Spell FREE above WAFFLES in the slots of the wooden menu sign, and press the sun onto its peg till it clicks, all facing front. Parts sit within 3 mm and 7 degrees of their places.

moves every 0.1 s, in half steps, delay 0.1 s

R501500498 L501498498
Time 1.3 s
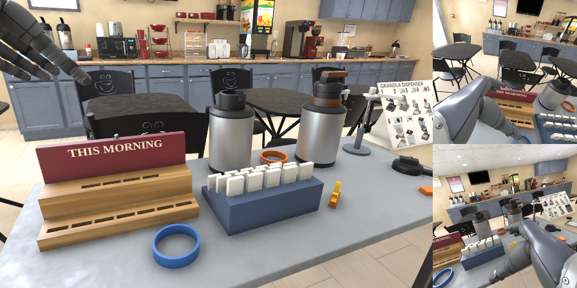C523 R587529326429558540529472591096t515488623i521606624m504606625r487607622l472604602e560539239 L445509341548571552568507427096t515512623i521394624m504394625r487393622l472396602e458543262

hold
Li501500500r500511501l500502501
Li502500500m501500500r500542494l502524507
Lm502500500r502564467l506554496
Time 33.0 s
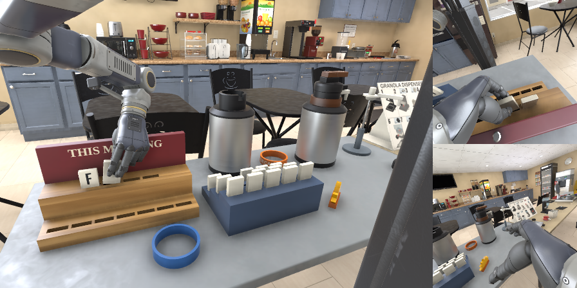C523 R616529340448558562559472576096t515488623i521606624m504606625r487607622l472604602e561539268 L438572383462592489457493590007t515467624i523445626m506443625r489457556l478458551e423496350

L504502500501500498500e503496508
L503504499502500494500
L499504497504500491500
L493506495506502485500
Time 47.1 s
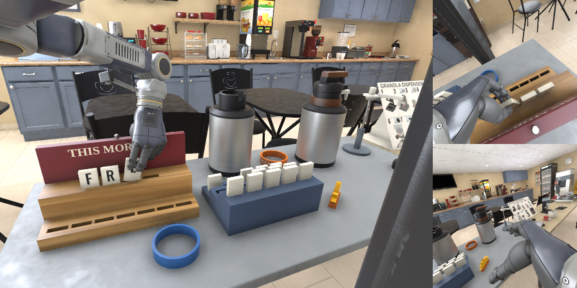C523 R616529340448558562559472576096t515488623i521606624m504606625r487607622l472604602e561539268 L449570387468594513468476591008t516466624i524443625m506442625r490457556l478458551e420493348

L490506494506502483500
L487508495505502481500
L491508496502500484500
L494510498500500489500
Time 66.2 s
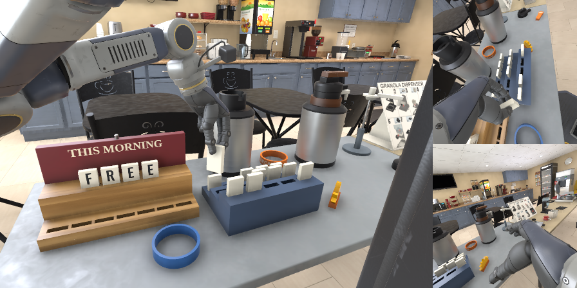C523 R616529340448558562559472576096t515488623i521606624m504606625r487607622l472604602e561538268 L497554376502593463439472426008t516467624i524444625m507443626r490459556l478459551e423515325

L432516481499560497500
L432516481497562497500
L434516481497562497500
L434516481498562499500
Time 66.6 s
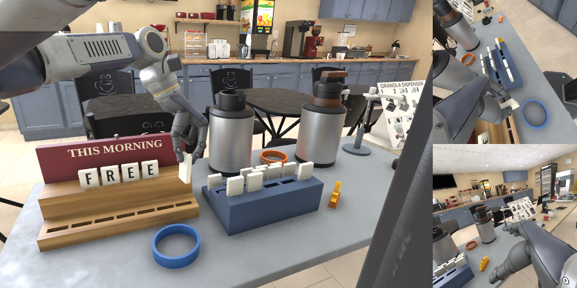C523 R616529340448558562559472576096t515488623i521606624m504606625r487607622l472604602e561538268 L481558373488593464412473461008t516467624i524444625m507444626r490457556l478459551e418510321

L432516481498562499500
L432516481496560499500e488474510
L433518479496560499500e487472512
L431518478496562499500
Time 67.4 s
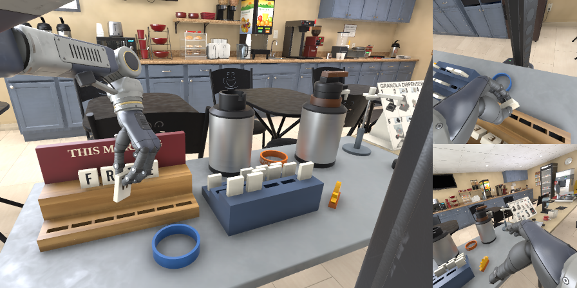C523 R616529340448558562559472576096t515488623i521606624m504606625r487607622l472604602e561539268 L449567365464592484416475548008t516467624i524444625m507444626r490457556l478459551e413500323

L414522473496560500500e485466490
L409522474497558503500e486470482
L410528476499552504500e488476480
L419532482499544502500
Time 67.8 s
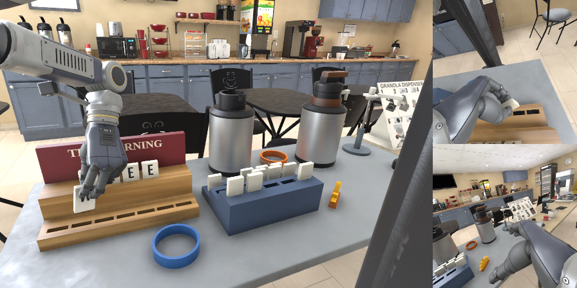C523 R616529340448558562559472576096t515488623i521606624m504606625r487607622l472604602e561539268 L429572360459591499446476581008t516467624i524444625m507444626r490457556l478459551e410494321

L444534489497532501500
L469530497499520502500
L489518500
L500504500500502500500
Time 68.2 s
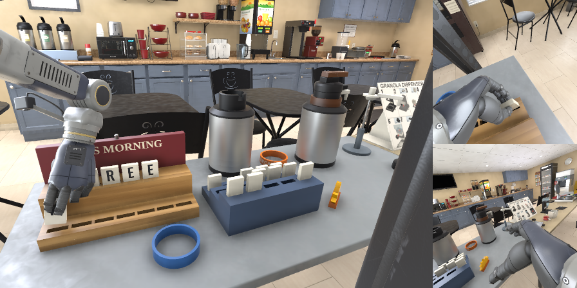C523 R616529340448558562559472576096t515488623i521606624m504606625r487607622l472604602e561539268 L416579358459591509468477592008t516467624i524444625m507444626r490457556l478459551e409492318

hold
hold
L501498496499502497500
L502502494495502496500
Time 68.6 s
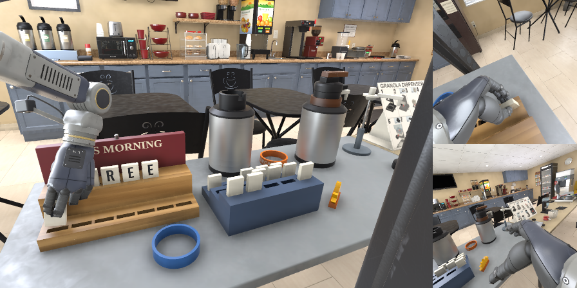C523 R616529340448558562559472576096t515488623i521606624m504606625r487607622l472604602e561539268 L416580358459591509469477592008t516467624i524444625m507444626r490457556l478459551e409492319

L500504496
L501506498
L503506499500502500500
L503506497
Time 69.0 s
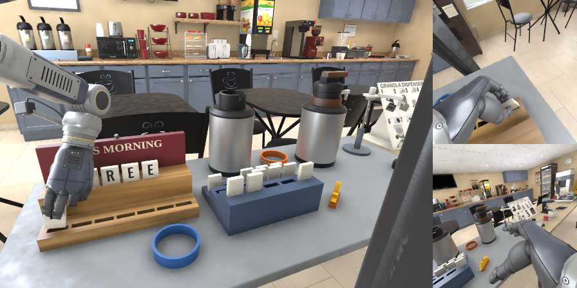C523 R616529340448558562559472576096t515488623i521606624m504606625r487607622l472604602e561539268 L416581358461592507470479593008t516467624i524444625m507444626r490457556l478459551e409493319

L503506499
L504504500
L506502500
L506502500
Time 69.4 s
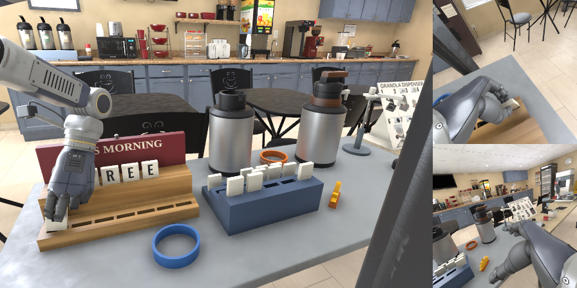C523 R616529340448558562559472576096t515488623i521606624m504606625r487607622l472604602e561539268 L416583358461592508470480593008t516467624i524444625m507444626r490457556l478459551e410494320

L501502498502500494500
L495504496504500489500t501490497m499508496
L491506495506500485500
L489506496505502481500
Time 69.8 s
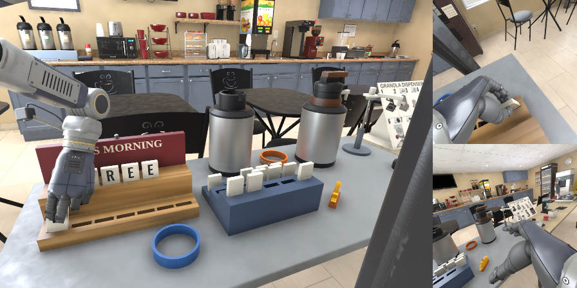C523 R616529340448558562559472576096t515488623i521606624m504606625r487607622l472604602e561539268 L416584358465593509470480593008t516467624i524444625m507444626r490457556l478459551e409494318

L489508496503502482500
L491508496501500487500
L496508500498500493500
L499506502497500497500
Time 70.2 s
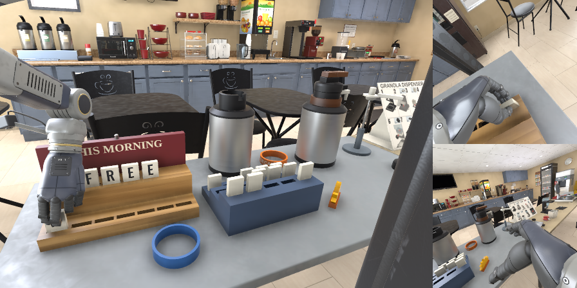C523 R616529340448558562559472576096t515488623i521606624m504606625r487607622l472604602e561539268 L414586357476597511468481593008t516467624i524444625m506444625r490457556l478459551e409495314

L502504501496500499500
hold
hold
L501500498t501492498i499504499m500505498
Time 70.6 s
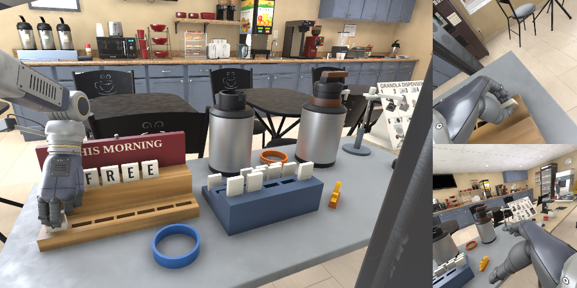C523 R616529340448558562559472576096t515488623i521606624m504606625r487607622l472604602e561539268 L414587358478597509468484593008t516467624i524444625m506444625r490457556l478459551e410496316

L501502498504500501500t500497499i500501499m500502499
L501502496513500505500t500501500i500499500m500499500
L503498493522500509500t500502500i500498500m500498500
L502482494519500507500t500503500i500496500m500496500
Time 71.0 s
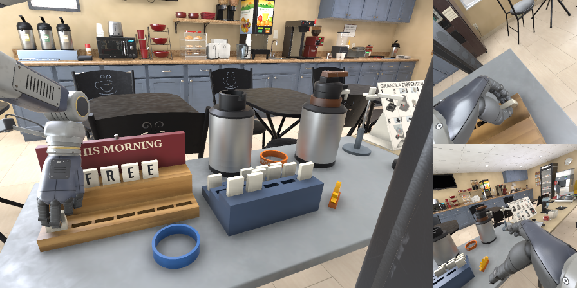C523 R616529340448558562559472576096t515488623i521606624m504606625r487607622l472604602e561539268 L414587358476596515468477592010t516469624i524443625m506443625r490457556l478459551e409496314

L503464497t500504500i500495500m500496500e492474482
L510440502502494501500t500508500i500489500m500489500r500502504l500500503e490466492
L525426507500484500500t499505500r500501504l500501503e491468496
L550432519500472500500r500502507l501502506
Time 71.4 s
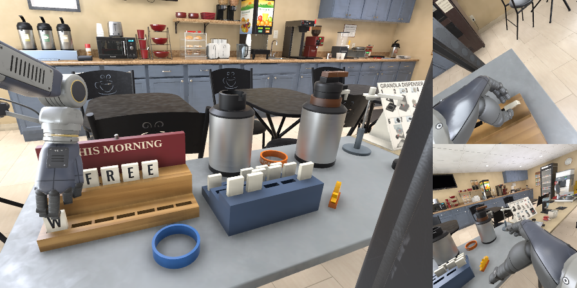C523 R616529340448558562559472576096t515488623i521606624m504606625r487607622l472604602e561538268 L415578358473594521466471589024t516475624i524435625m506436625r490458557l478459552e408491308

L578448530500462500500l500501504
L596466535500454500500r500500504l500500503
L600482536500448500500r500500502l500500502
L599492538500442500500r500500502e516532547
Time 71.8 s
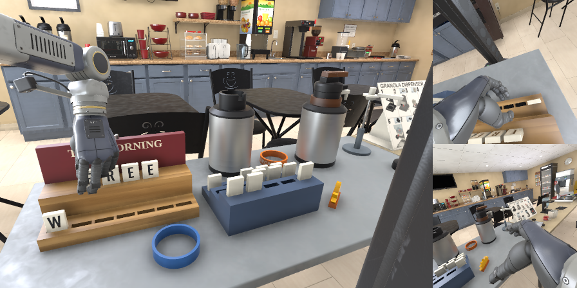C523 R616529340448558562559472576096t515488623i521606624m504606625r487607622l472604602e561539268 L432568364468594511440471575030t515476624i524431625m506431625r490459563l478460557e408491313

L597494537500440500500
L593496536502438501500r500500502l501500501
L590496532502438501500
L587496531502438501500
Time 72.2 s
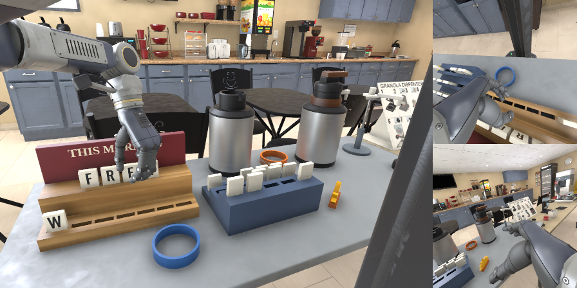C523 R616529340448558562559472576096t515488623i521606624m504606625r487607622l472604602e561538268 L453567373466594496413471540030t515476624i524431625m506431625r490459565l479460559e412499323

L582496531500438500500l500501501e519526524
L580496531500438500500r500501500e519522524
L578496530502440501500e520524520
L578494530502440501500e521524519
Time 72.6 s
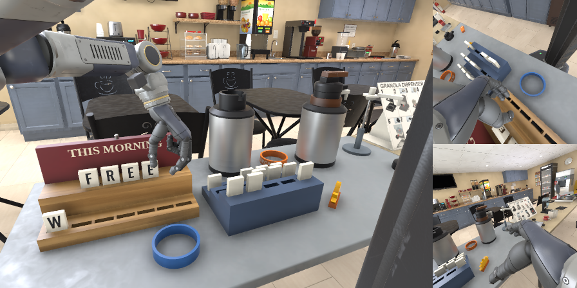C523 R616529340448558562559472576096t515488623i521606624m504606625r487607622l472604602e561539268 L472566379471594481405470497030t515476624i524431625m506431625r490460566l479461560e417505329

L577494527502438501500e523524519
L577496527502438501500e524524522
L577496529503438499500e527524525
L577496529501438498500
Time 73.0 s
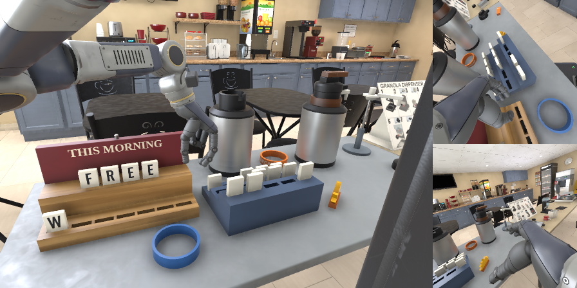C523 R616529340448558562559472576096t515488623i521606624m504606625r487607622l472604602e561539268 L489565386482594471416470454030t515476624i524431625m506431625r490460566l479461560e422510334

L577496527500438500500
L579496528500438500500
L579494528500438500500
L581494529502438501500
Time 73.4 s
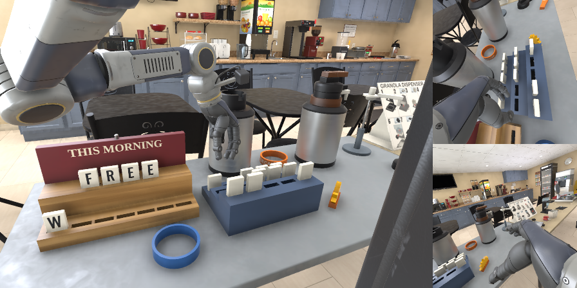C523 R616529340448558562559472576096t515488623i521606624m504606625r487607622l472604602e561539268 L507564393498594466446470422030t515476624i524431625m506431625r490460566l479461560e430516342

L585496530502438501500e566516551
L589496530500438500500e575510556
L593494531500438500500e587506559
L595496532500442500500e594500557
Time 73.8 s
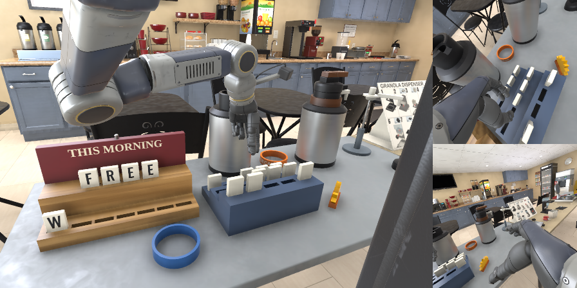C523 R616529340448558562559472576096t515488623i521606624m504606625r487607622l472604602e561539268 L527564400513594468487469406030t515476624i524431625m506431625r490460566l479461560e445519353

L597500533503446499500e600492553
L591512531503450499500e599490542
L580528526501458498500e592492529
L552540516501470498500
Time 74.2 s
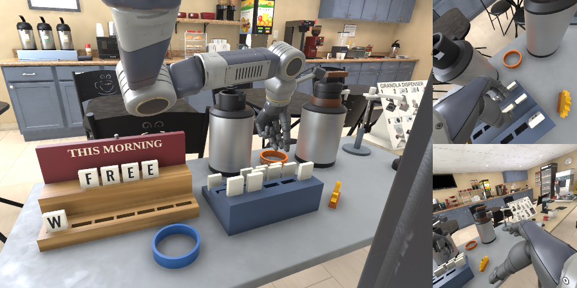C523 R616529340448558562559472576096t515488623i521606624m504606625r487607622l472604602e561539268 L547566408524594475524469408030t515476624i524431625m506431625r490460566l479461560e466518364

L524540505501480498500
L504526500500490500500
hold
hold
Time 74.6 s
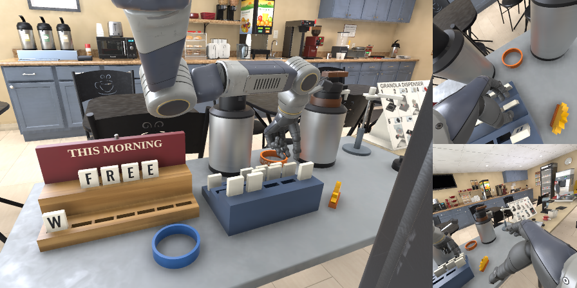C523 R616529340448558562559472576096t515488623i521606624m504606625r487607622l472604602e561539268 L553573410527594478536469412030t515476624i524431625m506431625r490460566l479461560e476519365

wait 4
L498498499
hold
hold
L499516497t500495500i500505500m500505500
L499534497
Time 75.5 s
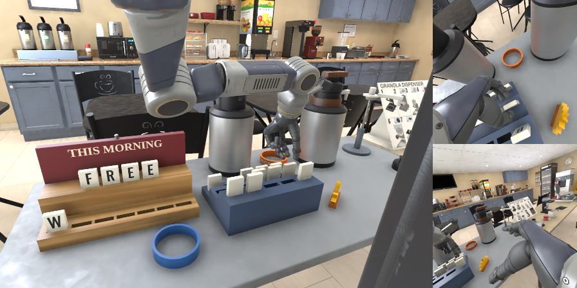C523 R616529340448558562559472576096t515488623i521606624m504606625r487607622l472604602e561539268 L553573410527594478536469412030t515476624i524431625m506431625r490460566l479461560e476519365

L499538497502500501500t500495500i500505500m500506500
L501530498t500496500i500505500m500506500
L499520497t500496500i500505500m500506500
L499510497t500496500i500505500m500506500
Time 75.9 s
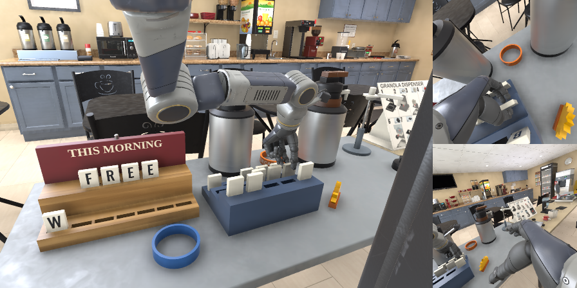C523 R616529340448558562559472576096t515488623i521606624m504606625r487607622l472604602e561539268 L553580409527594479536470412017t515470624i524438626m506438626r490460566l479461560e476521363

L498504499t500496500i500506500m500506500
Lt500501500i500505500m500501500
Li500506500
L499498497t500497499i499502499m500502499
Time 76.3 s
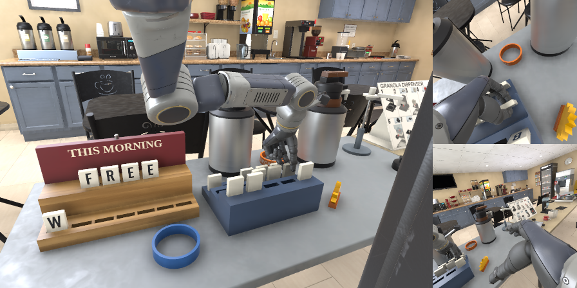C523 R616529340448558562559472576096t515488623i521606624m504606625r487607622l472604602e561539268 L553581410527594479536470412011t515470625i524443626m506443626r490460566l479461560e477522363

L499488497t501491498i499502499m500505498r500500499l500500499
L499474497t501486497i499503498m499507498r500500497l501500497
L499452497501502498500t501485496i499505498m499507497e492484514
L499432497501506498500t501487496i499506498r500500497l501499497e487478518
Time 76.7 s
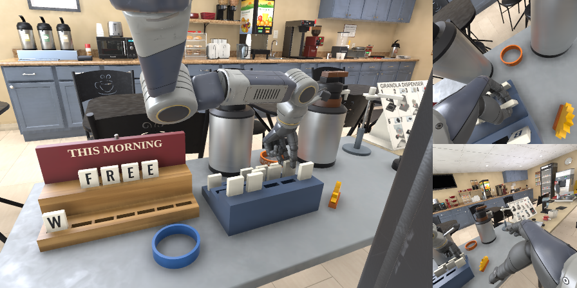C523 R616529340448558562559472576096t515488623i521606624m504606625r487607622l472604602e561539268 L553578409527594479536470412009t515467624i524444626m506443626r490460564l479461558e476521363

L491416496500520500500r500500497l501499497e476476519
L478408491500536500500t501489497r500500497e460474515
L448426480501546498500i498507497r500500497l500500498e430486497
L422454470501552496500r500500497l500500498e407500475
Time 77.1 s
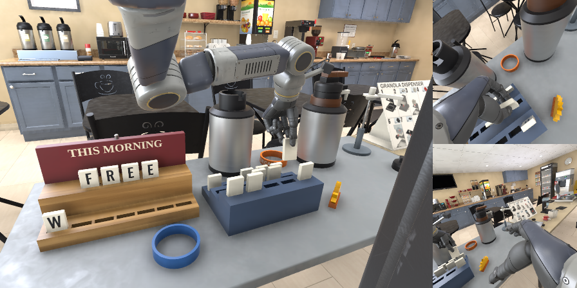C523 R616529340447558562559472576096t515488623i521606624m504606625r487607622l472604602e561539268 L549559408523594475517471406008t515466624i524443626m506443626r490460561l479460555e471516367

L408482465500558496500
L407500462499560497500i499506498r500499498l500499498
L411512464499562497500
L416514468499562497500e425500444
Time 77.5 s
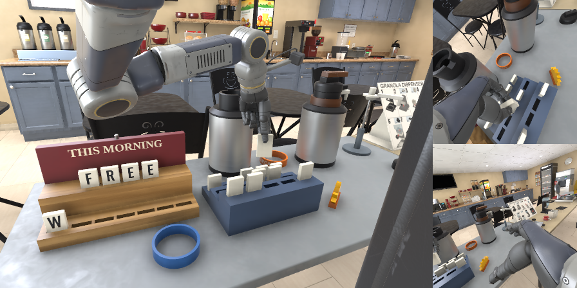C523 R616529340448558562559472576096t515488623i521606624m504606625r487607622l472604602e561539268 L529557400513594467476471407008t515467624i524444625m506443626r490460558l479460552e450518358

L420514469500562496500r499499499l500499499e433492451
L422514468500562496500
L424514469499562497500
L426512470498564499500t500489497r500499499
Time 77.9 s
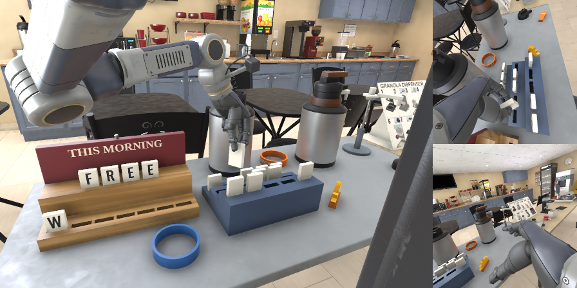C523 R616529340448558562559472576096t515488623i521606624m504606625r487607622l472604602e561539268 L511560393500593464436473429008t515466624i524443625m506443626r490459557l478459551e435517346

L426512470499564497500
L426512470497562497500
L428512470496562499500e476478489
L429514468498562499500e479476494
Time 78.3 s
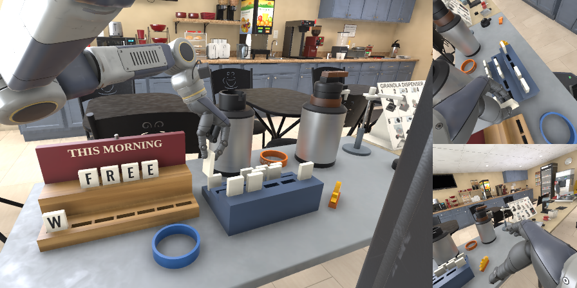C523 R616529340448558562559472576096t515488623i521606624m504606625r487607622l472604602e561539268 L494563387485593466410473466008t515467624i524444625m506443626r490458556l478459551e428515340

L427514468498562499500
L427512468496562499500
L427512468496562499500
L425512467496562500500
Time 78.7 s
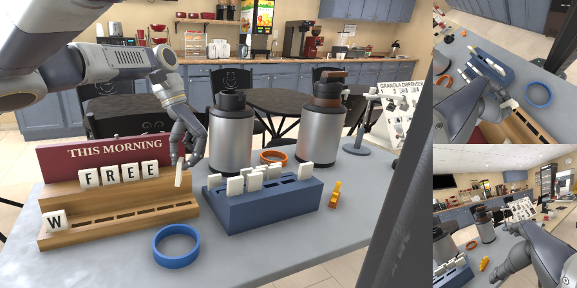C523 R616529340448558562559472576096t515488623i521606624m504606625r487607622l472604602e561539268 L477566380472593475404474512008t515467624i524444625m506443626r490458556l478459551e424510337

L421512466496562500500e479472494
L417514464496562500500
L414514463497562501500
L411514459497562501500
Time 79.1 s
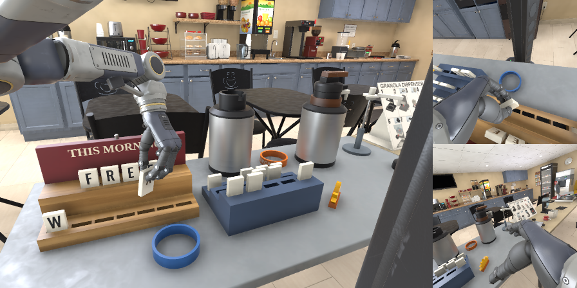C523 R616529340448558562559472576096t515488623i521606624m504606625r487607622l472604602e561539268 L459569373463592488420475555008t515467624i524444625m506443626r490458556l478459551e419505335

L407516458497560503500
L406518460497556503500e474466468
L408522465497548501500e476466467
L418526469497540501500
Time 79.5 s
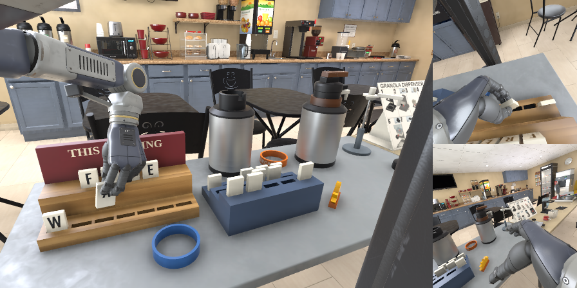C523 R616529340448558562559472576096t515488623i521606624m504606625r487607622l472604602e561539268 L438574365460591503451475584008t515467624i524444625m506443626r490458556l478459551e413499328

L441530480497530501500
L467528492499518502500
L487516499499508502500m500508496r500499499
hold
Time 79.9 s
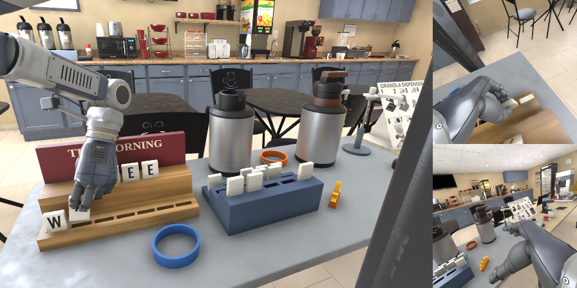C523 R616529340448558562559472576096t515488623i521606624m504606625r487607622l472604602e561539268 L426580362460591510469476592008t515467624i524444625m506443626r490458556l478459551e411496323

hold
hold
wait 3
L503500497
hold
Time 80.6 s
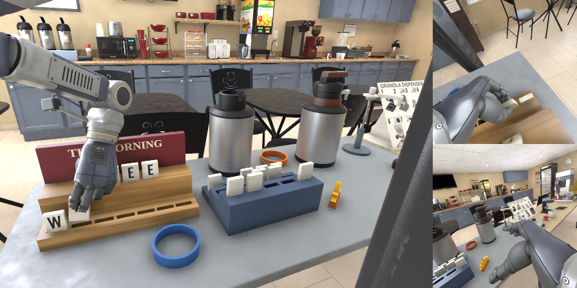C523 R616529340448558562559472576096t515488623i521606624m504606625r487607622l472604602e561539268 L426580362460591510469476592008t515467624i524444625m507444626r490457556l478459551e411496323

L503498499
hold
L501498498
L501498496
L502500494498502499500
L502502494
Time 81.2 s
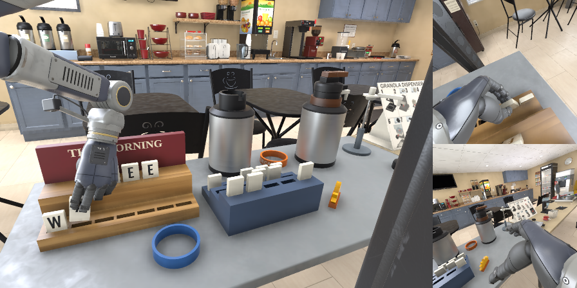C523 R616529340448558562559472576096t515488623i521606624m504606625r487607622l472604602e561539268 L427580362460591510469476592008t515467624i524444625m507444626r490457556l478459551e411496323

L503504497
L503506499
L501506498
L501506496
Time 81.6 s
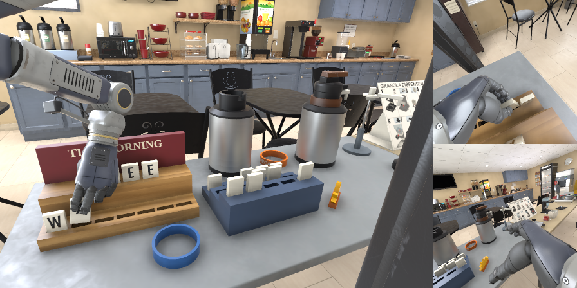C523 R616529340448558562559472576096t515488623i521606624m504606625r487607622l472604602e561539268 L427581362461591509470477593008t515467624i524444625m507444626r490457556l478459551e411497324

L503504497
L504502500
L506502500
L504504500501500496500
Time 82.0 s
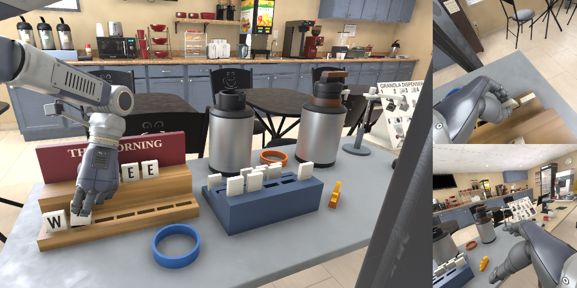C523 R616529340448558562559472576096t515488623i521606624m504606625r487607622l472604602e561539268 L427583362461591509470477593008t515467624i524444625m507444626r490457556l478459551e412498324

L499504497503500493500
L493504495505500487500
L489506496506502483500
L487508495505502482500
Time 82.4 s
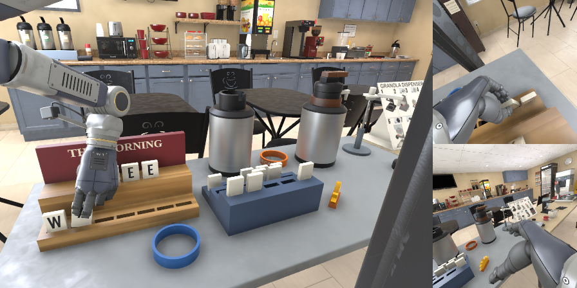C523 R616529340448558562559472576096t515488623i521606624m504606625r487607622l472604602e561539268 L427584362466593511469477592008t515467624i524444625m507444626r490457556l478459551e411498321

L489508496502500484500
L494508500498500489500
L497508501496500494500
L502506501
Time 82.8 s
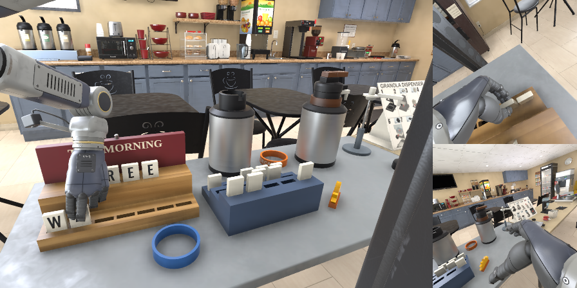C523 R616529340448558562559472576096t515488623i521606624m504606625r487607622l472604602e561539268 L425586362477596513467480592008t515467624i524444625m507444625r490457556l478459551e411499318

hold
L501498498
hold
hold
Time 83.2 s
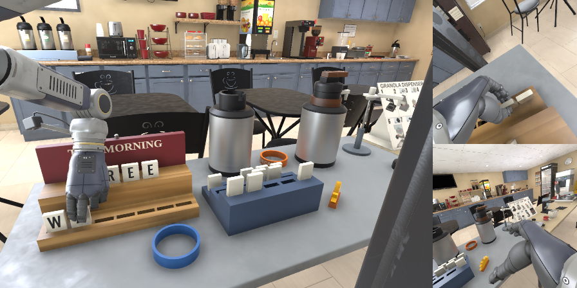C523 R616529340448558562559472576096t515488623i521606624m504606625r487607622l472604602e561539268 L425587362478597512466481592008t515467624i524444625m507444625r490457556l478459551e411499318

L501500498t501495498i500503499m499504498
L501500498502500501500t499500500i500501500m500501500
L501500496513500505500t500501500i500498500m500498500
L502496494522500509500t500502500i500497500m500497500
L502482494517500506500t500503500i500495500m500496500
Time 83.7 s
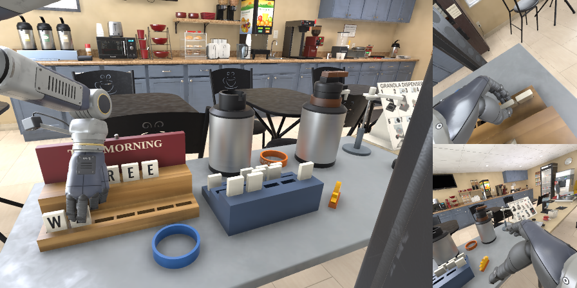C523 R616529340448558562559472576096t515488623i521606624m504606625r487607622l472604602e561539268 L425587362476596515467477592010t515469625i524443626m507443626r490457556l478459551e411499316

L503464497507500503500t500507500i500491500m500490500r500501502l500501502
L512442502502492501500t500507500i500490500m500489500r500503503l501503503e490472494
L523426507500480500500t500504500m500492500r500502506l500502505e490472503
L551432517500464500500r500501504l500501503e498492516
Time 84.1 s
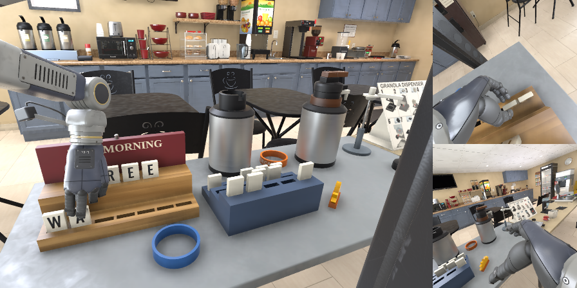C523 R616529340448558562559472576096t515488623i521606624m504606625r487607622l472604602e561539268 L426580362473594522466469589025t515474625i524435625m507434626r490459558l478460553e409495311

L575448527500448500500r500500503l500500502e508514531
L585466530501440498500r500500502l501500502e514528535
L582482531501440498500r500500502e517532534
L578492530500440500500r500500502e518534531
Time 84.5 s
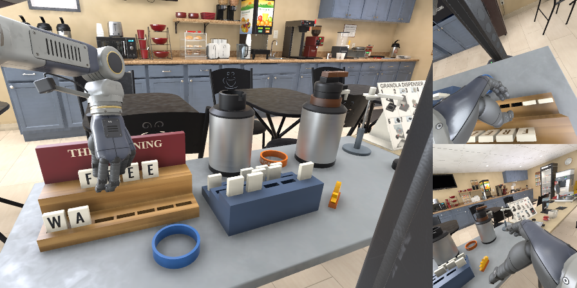C523 R616529340448558562559472576096t515488623i521606624m504606625r487607622l472604602e561538268 L440568367467594512437469571030t515476625i524431625m507431626r490460562l478461556e410496317

L573494528500438500500r500500502l500500502e519532524
L570496525502438501500r500500502e518530515
L566496523503438499500r500500502e517530511
L564496522503438499500l500500501
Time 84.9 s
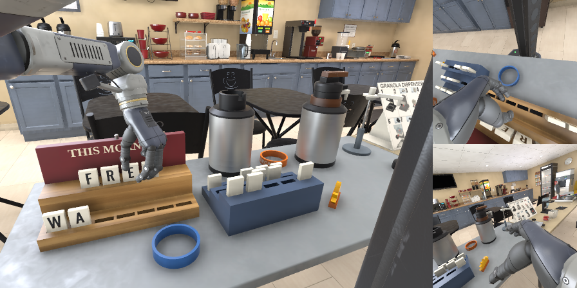C523 R616529340448558562559472576096t515488623i521606624m504606625r487607622l472604602e561538268 L456567373466594496412469535030t515476625i524431625m507431626r490460565l479461559e414503322

L562496524500440500500
L560494523500440500500
L560496521502438501500
L560496521502438501500
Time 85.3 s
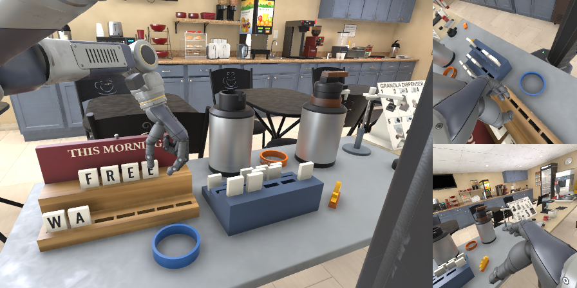C523 R616529340448558562559472576096t515488623i521606624m504606625r487607622l472604602e561539268 L470566378471594481405469492030t515476625i524431625m507431626r490460566l478461559e418510325

L559496520503438499500e519522507
L558496522503438499500
L559496520502438501500
L559494520500440500500
